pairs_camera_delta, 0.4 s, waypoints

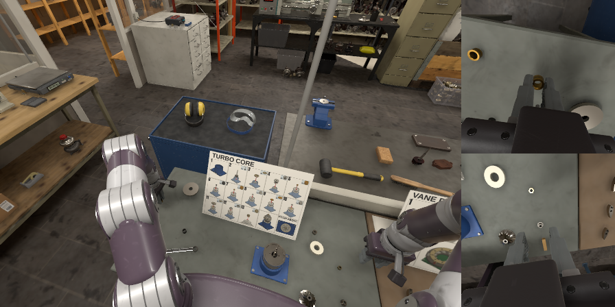R 417 318 620, 1 69 72, 96 19 -20, 32. L -319 206 938, 0 69 73, 29 -69 66, 16. Base. Camera 1760, 0 -70 -72

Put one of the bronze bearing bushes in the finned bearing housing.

R: position x=+1 y=+0 z=+0 rotation rx=+0.1 ry=-0.1 rz=+0.1 | L: position x=+117 y=-2 z=-92 rotation rx=-0.4 ry=+0.2 rz=-0.2 grip=-16 | base forward=+0 left=+0 turn_left=+0.0
